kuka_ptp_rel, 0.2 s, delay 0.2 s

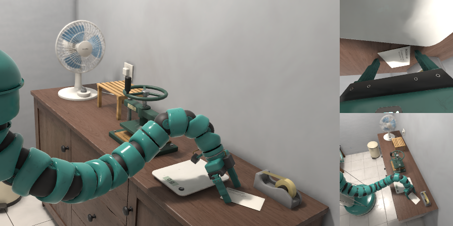R joints 26 20 -21 17 -56 -36 41, 770 -363 757, 25 -50 -83, 89 45 0, 96. Torso joints 438. Camera -41 -1012 1375, 59 73 -35, 79 -61 8

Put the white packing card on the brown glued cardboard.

PTP_REL {A1 0.08, A2 0.07, A3 0.04, A4 -0.12, A5 0.32, A6 0.01, A7 0.34}
GRIP(68.3)
